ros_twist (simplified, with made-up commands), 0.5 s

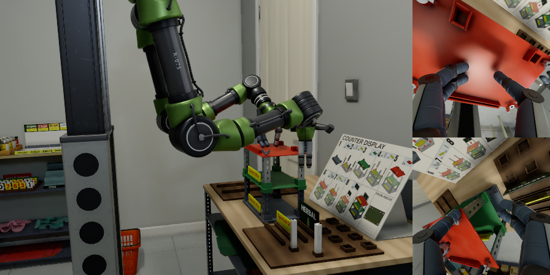R 557 8 236, 20 39 -90, -40 -80 -44, 68, tips 0 -45 145, 12 40 146, -12 40 147. L 499 177 259, 5 -15 -99, 34 -93 16, 42, tips 0 30 145, 12 -29 147, -12 -29 147. Base. Camera 23 -1069 474, 18 97 -14, 98 -19 -3

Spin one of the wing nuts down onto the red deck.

right_twist: {linear: {x: -0.044, y: 0.051, z: 0.001}, angular: {x: 0.00, y: 0.00, z: 0.00}}
right_gripper: {position: 0.063}
right_thumb: {thumb_x: 0.000, thumb_y: 0.006, thumb_z: 0.000}
right_index: {index_x: 0.000, index_y: 0.000, index_z: 0.000}
right_middle: {middle_x: 0.000, middle_y: 0.000, middle_z: 0.000}
left_twist: {linear: {x: 0.000, y: -0.001, z: 0.000}, angular: {x: 0.00, y: 0.00, z: 0.00}}
left_gripper: {position: 0.053}
left_thumb: {thumb_x: 0.000, thumb_y: 0.000, thumb_z: 0.000}
left_index: {index_x: 0.000, index_y: 0.000, index_z: 0.000}
left_middle: {middle_x: 0.000, middle_y: 0.000, middle_z: 0.000}
cmd_vel: {linear: {x: 0.000, y: 0.000}, angular: {z: 0.000}}
